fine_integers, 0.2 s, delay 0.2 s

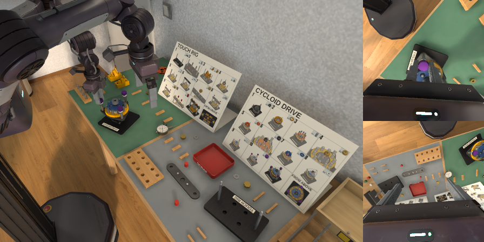R 485 -242 400, 0 0 -100, 0 100 0, 110. L 380 147 136, 0 0 -100, 65 76 1, 24. Base. Camera 300 -854 869, 33 65 -68, 89 -45 0
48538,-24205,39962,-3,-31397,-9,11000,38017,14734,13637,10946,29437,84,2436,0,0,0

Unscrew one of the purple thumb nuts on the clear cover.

48495,-24203,39949,0,-31394,-36,11000,37978,14691,13679,4796,30986,68,3936,-2,-4,1
